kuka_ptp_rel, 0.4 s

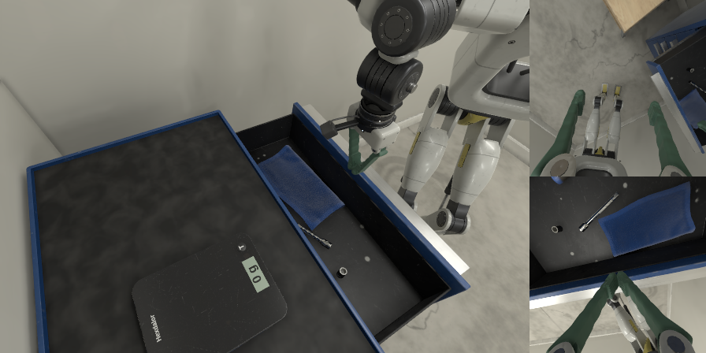R joints -38 106 64 129 -81 11 13, 378 -425 180, -8 11 -99, -75 -66 -1, 0. L joints 145 -5 -100 78 -84 34 172, 514 -37 330, -8 0 -100, 0 -100 0, 124. Torso joints 452. Camera 836 -551 668, -59 -12 -80, -27 96 6

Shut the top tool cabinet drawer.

R: PTP_REL {A1 6.49, A2 16.35, A3 -9.12, A4 5.77, A5 12.67, A6 1.14, A7 16.77}
L: PTP_REL {A1 0.50, A2 -0.09, A3 0.21, A4 -0.05, A5 -0.26, A6 0.22, A7 0.01}
SET_torso({t1 -2.7})
